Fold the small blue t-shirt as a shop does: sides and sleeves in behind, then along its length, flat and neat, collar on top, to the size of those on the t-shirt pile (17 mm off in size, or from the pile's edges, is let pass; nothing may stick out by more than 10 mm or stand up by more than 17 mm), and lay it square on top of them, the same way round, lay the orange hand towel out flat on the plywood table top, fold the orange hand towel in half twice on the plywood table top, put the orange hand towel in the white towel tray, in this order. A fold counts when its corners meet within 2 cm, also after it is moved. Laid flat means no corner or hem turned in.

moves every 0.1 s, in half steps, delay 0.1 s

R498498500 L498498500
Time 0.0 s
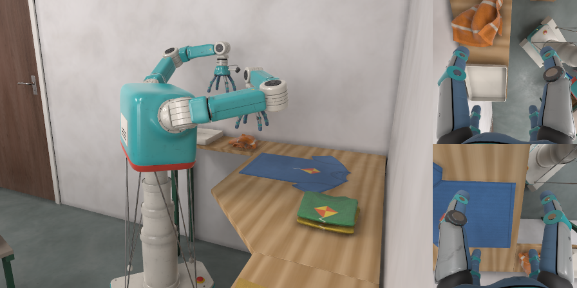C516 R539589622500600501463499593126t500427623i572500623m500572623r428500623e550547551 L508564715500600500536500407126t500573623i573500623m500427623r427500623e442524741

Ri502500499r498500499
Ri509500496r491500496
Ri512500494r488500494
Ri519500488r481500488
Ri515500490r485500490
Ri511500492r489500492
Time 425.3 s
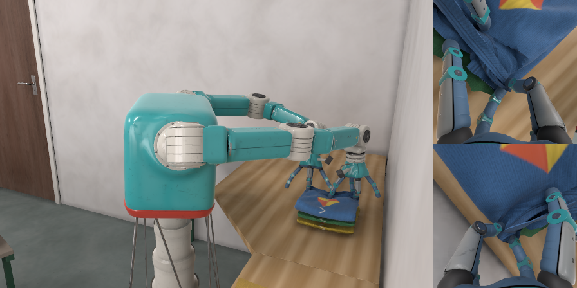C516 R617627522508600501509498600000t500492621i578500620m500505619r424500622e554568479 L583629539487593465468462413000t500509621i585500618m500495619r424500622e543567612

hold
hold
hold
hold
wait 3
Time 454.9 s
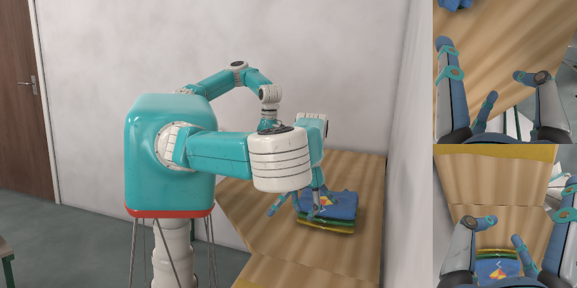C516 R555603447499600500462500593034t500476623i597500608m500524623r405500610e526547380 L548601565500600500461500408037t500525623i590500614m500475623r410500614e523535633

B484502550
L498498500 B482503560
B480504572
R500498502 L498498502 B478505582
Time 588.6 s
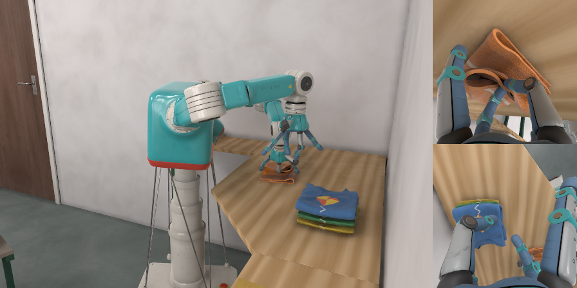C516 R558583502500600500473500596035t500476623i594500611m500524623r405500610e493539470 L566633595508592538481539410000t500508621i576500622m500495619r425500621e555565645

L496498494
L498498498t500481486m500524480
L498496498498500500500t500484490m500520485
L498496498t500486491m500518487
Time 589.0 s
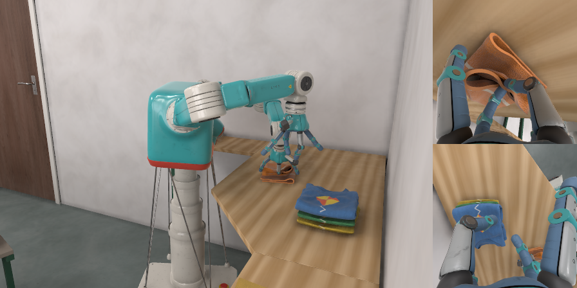C516 R558583502500600500473500596035t500476623i594500611m500524623r405500610e493539470 L566633594508593537481538409000t500508621i576500622m500495619r425500621e554566644

L498496496498500500500t500490494i505500497m500513492r495500498
L498496496498500502500t500501499i512500494m500499499r485500492
L496494494496500502500t500508502i519500487m500490504r485500491
L496494494t500508502m500488504r486500490
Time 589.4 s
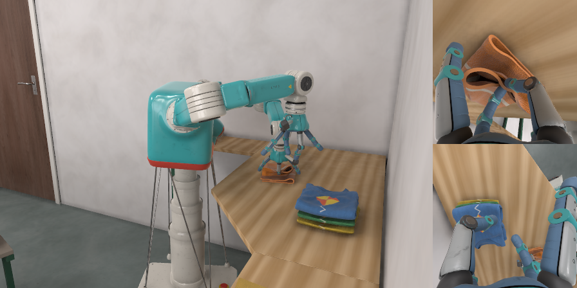C516 R558584502500600500473500596035t500476623i594500611m500524623r405500610e493539470 L565632593507594535480535409005t500511621i587500616m500493620r414500616e555565645

L496494494496500500500t500511502i509500493m500485504r491500493
L496494492494500500500t500505501m500492502r493500495
L499492488494500502500t500505500m500494500
L497490486492500502500i503500497m500497500
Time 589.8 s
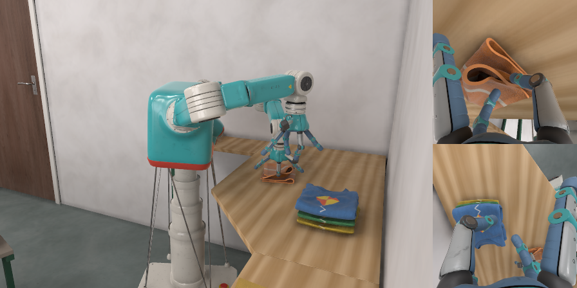C516 R558583502500600500473500596035t500476623i594500611m500524623r405500610e493539470 L565632591507595532480532407026t500520623i594500611m500480624r404500609e555565645

L495484482490500501500t500503500m500497500
L495480482488500503500t500503500i502500498m500496500
L495476486486500503500t500503500i502500498
L495474490486500503500t500503500m500497500
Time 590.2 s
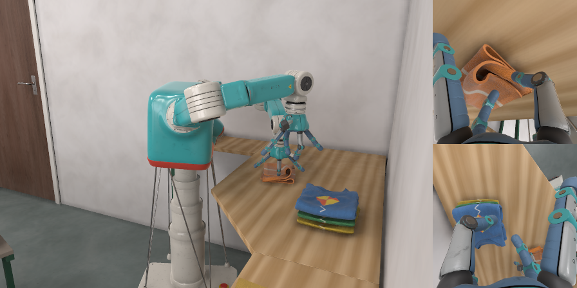C516 R558583502500600500473500596035t500476623i594500611m500524623r405500610e493539470 L564629587505597524480524405033t500523623i594500611m500477623r404500608e555564645

L494466496488500501500
L494458500490500501500m500498500
L494450502490500503500t500501500
L496444502488500503500
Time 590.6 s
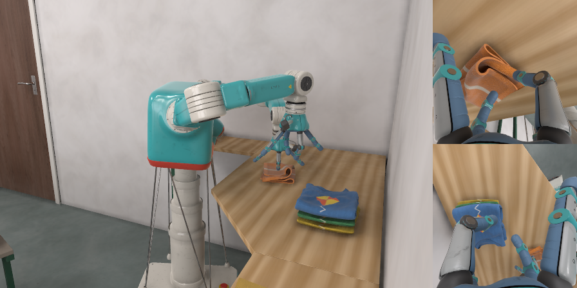C516 R558584502500600500473500596035t500476623i594500611m500524623r405500610e493539470 L563620586503599514479514403038t500526623i594500611m500474623r404500608e558560651

L496450504490500501500
L496462504494500502500
L496478502
hold
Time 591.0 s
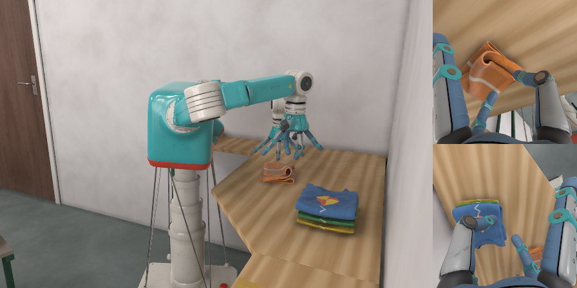C516 R558583502500600500473500596035t500476623i594500611m500524623r405500610e493539470 L562612586502600509479509403039t500526623i594500611m500474623r404500608e559556654

hold
hold
L495510510
L491526520
L486540529500502500500
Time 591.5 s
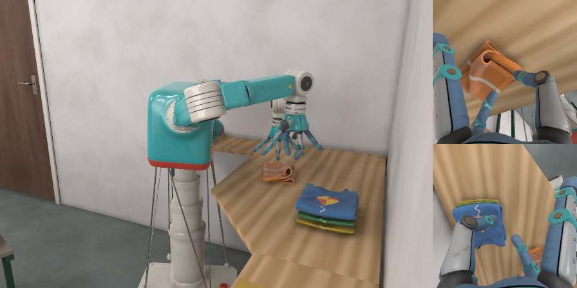C516 R558584502500600500473500596035t500476623i594500611m500524623r405500610e493539470 L562613587502600509479509403039t500526623i594500611m500474623r404500608e559556655

L482548533502504500500
L482550533502504498500
L486544527
L489538519500502500500
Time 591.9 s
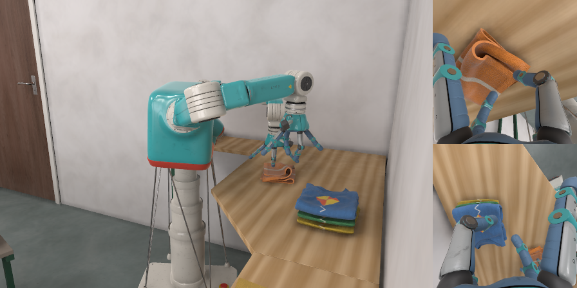C516 R558584502500600500473500596035t500476623i594500611m500524623r405500610e493539470 L559624594503599510477510403039t500526623i594500611m500474623r404500608e561563662

L493532512
L496528506
L498524502
L498518500
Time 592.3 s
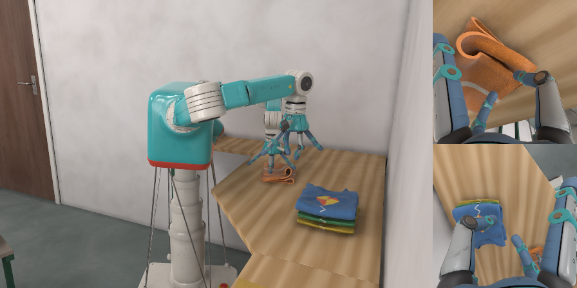C516 R558583502500600500473500596035t500476623i594500611m500524623r405500610e493539470 L558631596502599510476510403039t500526623i594500611m500474623r404500608e561566663

L498516500
L498510500
L500504500
L500500500
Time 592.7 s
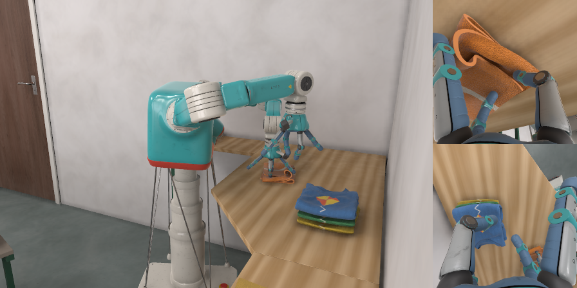C516 R558583502500600500473500596035t500476623i594500611m500524623r405500610e493539470 L558635596502599510476510403039t500526623i594500611m500474623r404500608e561568663

hold
hold
L498498502t500499500m500501500
L500498504t500494498i502500498m500509497r501500501
L500498506t500486495i499500500m500520492r503500503
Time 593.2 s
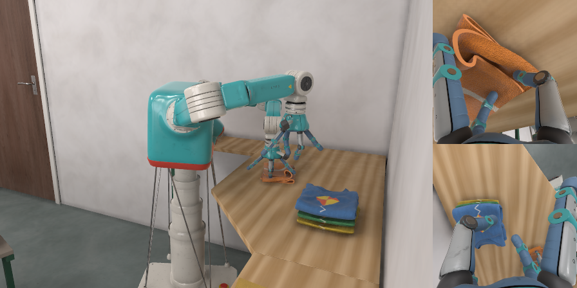C516 R558583502500600500473500596035t500476623i594500611m500524623r405500610e493539470 L558635597502599510476510403039t500526623i594500611m500474623r404500608e561568663

L500498506t500479490i497500502m500529484r505500505
L500498506t500478487i496500503m500530480r507500505
L500498506502500500500t500487493i495500503m500518490r507500505
L500498506t500511507i508500493m500485510r495500496
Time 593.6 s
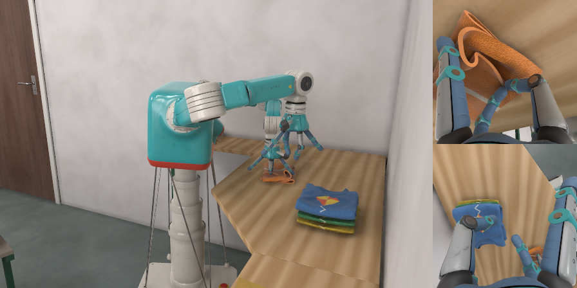C516 R558583502500600500473500596035t500476623i594500611m500524623r405500610e493539470 L558636598502599510476510403000t500508615i588500615m500498612r409500613e561568664

L500496504t500504504i508500493m500494506r493500494
L500496504t500494498i507500495m500507497r495500496
L500498506t500484492i501500500m500520487r501500501
L500498506t500486493i497500502m500519488r503500503
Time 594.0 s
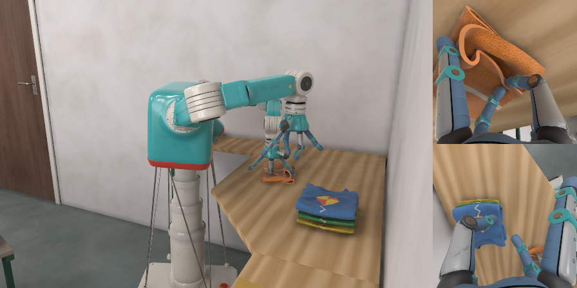C516 R558583502500600500473500596035t500476623i594500611m500524623r405500610e493539470 L558635599502599511476511404004t500511619i590500614m500493618r409500613e562568664

L500498504t500499503i505500495m500497503r494500495
L500498504t500493498i503500498m500506497r495500496
L500498506t500486493i498500501m500516489r499500499
L500498506t500482489m500523483r504500503
